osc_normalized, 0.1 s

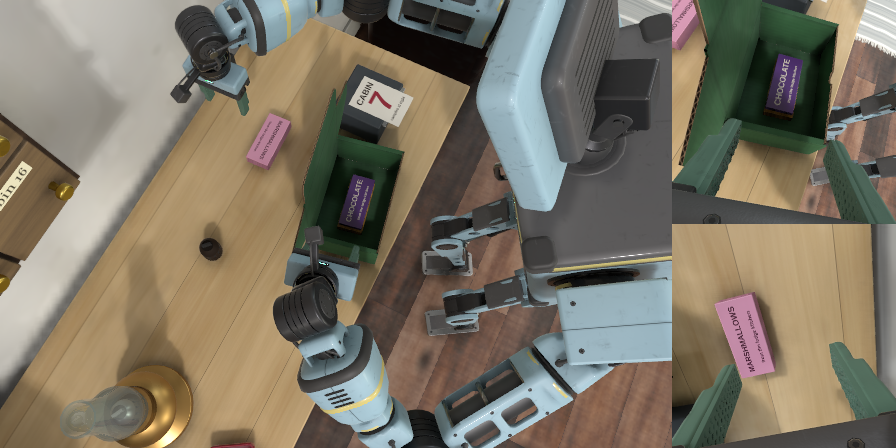R 649 -259 184, 1 1 -100, 89 -46 0, 71. L 442 76 235, -22 -63 -75, -95 30 2, 66. Base. Camera 449 296 1104, -1 -29 -96, -100 4 0

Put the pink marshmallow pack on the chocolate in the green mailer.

[0.000, 0.000, 0.000, 0.000, 0.000, 0.000, -0.28, 0.000, 0.000, 0.000, 0.000, 0.000, 0.000, -0.21, -0.006, 0.005, -0.002]
